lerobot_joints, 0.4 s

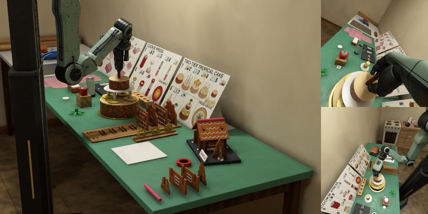R joints -34 -9 134 31 -98 -40, 291 288 239, -2 4 -100, 6 100 4, 28, tips 19 32 149, 31 79 150, 8 79 150, -13 49 78. Torso joints 791. Base. Camera 175 -2182 855, 12 94 -32, 99 -13 0
{"j1.pos": -34.3, "j2.pos": -8.7, "j3.pos": 134.0, "j4.pos": 31.2, "j5.pos": -98.4, "j6.pos": -39.8, "grip.pos": 24, "thumb_x.pos": 19.5, "thumb_y.pos": 32.2, "thumb_z.pos": 148.6, "index_x.pos": 30.8, "index_y.pos": 79.2, "index_z.pos": 149.8, "middle_x.pos": 7.7, "middle_y.pos": 79.3, "middle_z.pos": 149.5, "ring_x.pos": -13.2, "ring_y.pos": 48.9, "ring_z.pos": 77.8, "t1.pos": 791.1, "forward.pos": 0.0, "left.pos": 0.0, "turn_left.pos": 0.0}

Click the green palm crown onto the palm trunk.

{"j1.pos": -36.5, "j2.pos": -5.1, "j3.pos": 139.1, "j4.pos": 31.2, "j5.pos": -105.0, "j6.pos": -34.1, "grip.pos": 26, "thumb_x.pos": 19.8, "thumb_y.pos": 32.4, "thumb_z.pos": 148.7, "index_x.pos": 30.3, "index_y.pos": 79.6, "index_z.pos": 149.7, "middle_x.pos": 7.7, "middle_y.pos": 80.3, "middle_z.pos": 149.5, "ring_x.pos": -13.5, "ring_y.pos": 48.4, "ring_z.pos": 78.8, "t1.pos": 791.0, "forward.pos": 0.1, "left.pos": 0.0, "turn_left.pos": 0.0}
